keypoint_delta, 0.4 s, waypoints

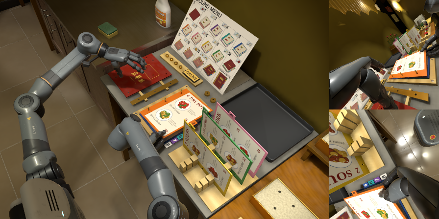R -14 989 634, 65 19 74, 9 94 -32, 0, tips 17 41 124, 24 55 124, 6 53 124, -13 52 120. L -152 897 899, 48 87 -9, -85 49 18, 96, tips 17 13 122, 29 -106 123, 6 -107 125, -18 -107 121. Base. Camera 1042, -1 79 61, 100 1 0

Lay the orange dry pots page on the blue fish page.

R500491505502527492500526488t507538478i498478488m500485491r500499500 L500500500t500500500 B500500500
